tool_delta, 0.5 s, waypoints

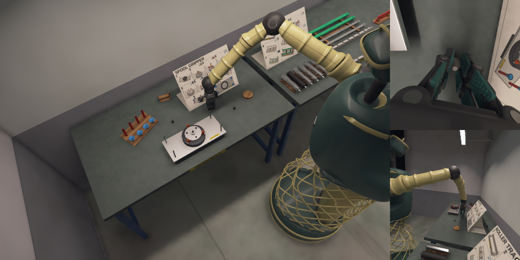R -41 1406 1119, 0 100 1, -22 -1 97, 15. Base. Camera 2289, -9 83 55, 99 11 0

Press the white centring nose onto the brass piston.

R597446406500500500485 B500500500
